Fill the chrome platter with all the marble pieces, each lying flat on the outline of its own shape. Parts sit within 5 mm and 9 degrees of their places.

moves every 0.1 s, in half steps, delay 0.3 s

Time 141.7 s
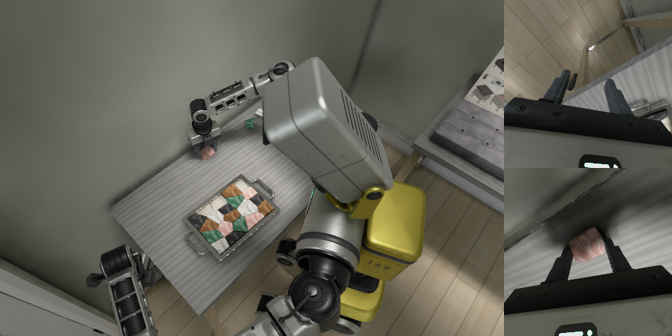C554 R457738437500600500588500548055e524659449 L428723307500600500503500600059e466666246

R518464433500504500500e497472499
R523478410500506500500
R527490396500506500500
R528496394499506498500
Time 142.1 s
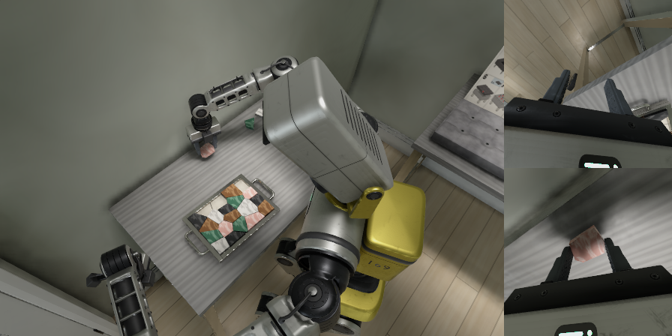C554 R458730433500600500588500547055e526655450 L428723307500600500503500600059e466666246

R528500392499506498500
R528500392500506500500e465496471
R529502396500506500500e464492468
R525506403
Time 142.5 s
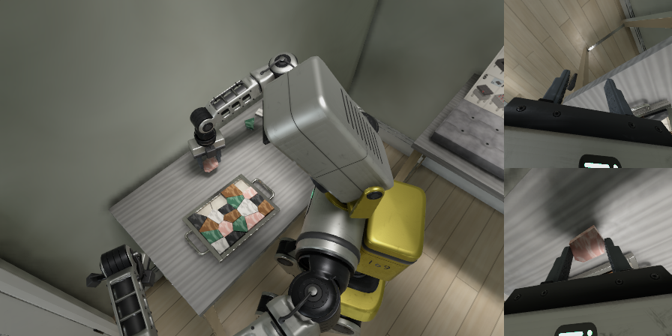C554 R463727413500600500590500543055e523652448 L428723307500600500503500600059e466665246

R522510419500504500500
R516512440498506501500
R511514463
hold
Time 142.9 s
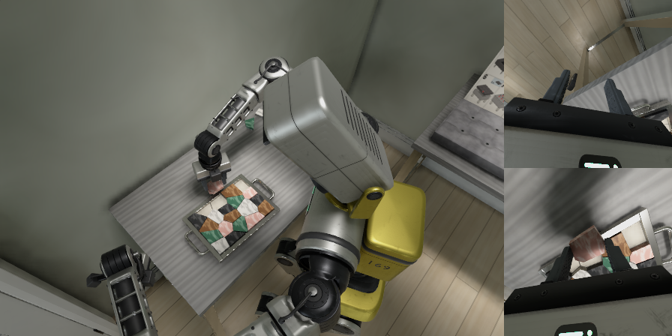C554 R469728391500600501592500540055e516651442 L428723307500600500503500600059e466666246

hold
hold
hold
R500504500
